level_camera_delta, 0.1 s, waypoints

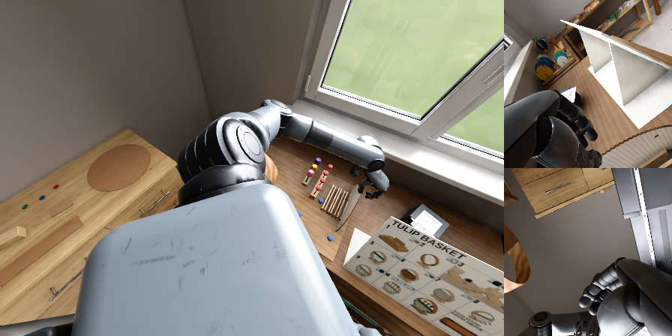R 171 569 41, -1 -53 85, -100 -3 -3, 18, tips 17 30 123, 25 64 124, 6 64 125, -13 40 67. L 468 631 311, 0 100 1, -82 0 57, 12, tips 17 -33 124, 25 -62 125, 6 -61 125, -13 -41 67. Base. Head 71 55. Camera 814, 0 82 57, 100 0 0

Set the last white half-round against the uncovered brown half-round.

R499500500500499500501t500500500i500499500m500499500r500500499 L497524500500500500499t500500500i500501499m500500499r500500500 B500500500 E498500
